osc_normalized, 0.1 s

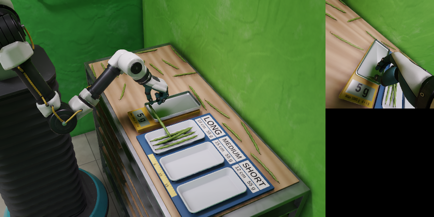R 460 -310 104, -7 1 -100, 99 -14 -7, 13, tips 15 33 124, 24 60 126, 7 61 125, -10 40 66, -21 39 60. Base. Camera -47 -1241 966, 38 66 -65, 86 -50 0

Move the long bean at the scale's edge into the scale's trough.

[0.000, 0.004, -0.027, 0.003, -0.006, 0.009, 0.72, 0.000, 0.000, 0.000, 0.000, 0.000, 0.000, 0.000, 0.000, 0.000, 0.000, 0.000, 0.000, 0.000, 0.000, 0.000, 0.000, 0.000, 0.000]
